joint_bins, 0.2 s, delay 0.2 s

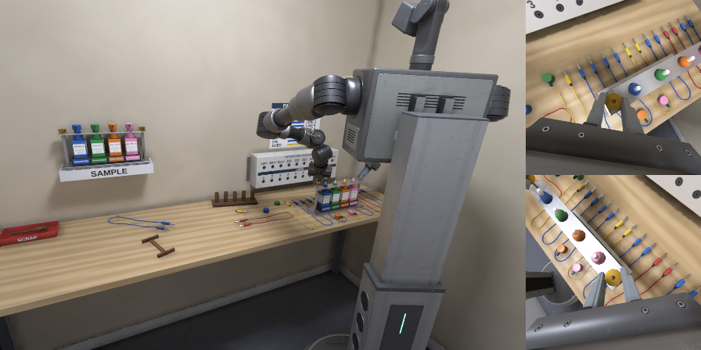R joints 76 16 -110 51 -41 25 -132, 644 -122 974, 3 50 -87, 100 -7 0, 27. L joints 64 31 -97 108 -54 -53 -44, 511 149 974, 49 -12 -86, -24 -97 -1, 27. Torso joints 947. Base. Camera -852 495 1477, 94 -4 -33, -2 -100 5

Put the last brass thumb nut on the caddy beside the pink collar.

127 128 128 128 129 128 128 0 127 128 128 128 130 127 127 0 128 128 128 128
